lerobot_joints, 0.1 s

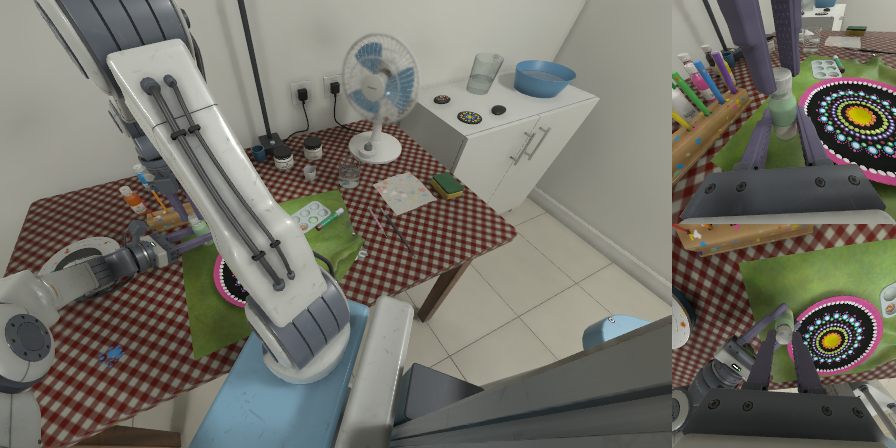R joints 26 30 102 3 51 -148, 661 -360 148, -4 6 -100, -86 -51 0, 24. L joints -37 75 59 87 62 51, 658 -368 77, -28 -89 -37, -95 30 1, 32. Torso joints 644. Camera 187 -72 631, 22 -60 -76, -94 -34 0
{"right_j1.pos": 26.0, "right_j2.pos": 30.0, "right_j3.pos": 102.3, "right_j4.pos": 2.9, "right_j5.pos": 51.4, "right_j6.pos": -148.3, "right_grip.pos": 29, "left_j1.pos": -37.1, "left_j2.pos": 75.1, "left_j3.pos": 59.2, "left_j4.pos": 87.1, "left_j5.pos": 61.5, "left_j6.pos": 50.9, "left_grip.pos": 41, "t1.pos": 643.9}

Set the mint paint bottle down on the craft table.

{"right_j1.pos": 26.9, "right_j2.pos": 29.2, "right_j3.pos": 104.3, "right_j4.pos": 5.2, "right_j5.pos": 48.4, "right_j6.pos": -116.3, "right_grip.pos": 20, "left_j1.pos": -37.7, "left_j2.pos": 72.0, "left_j3.pos": 65.9, "left_j4.pos": 92.8, "left_j5.pos": 58.2, "left_j6.pos": 45.9, "left_grip.pos": 30, "t1.pos": 643.9}
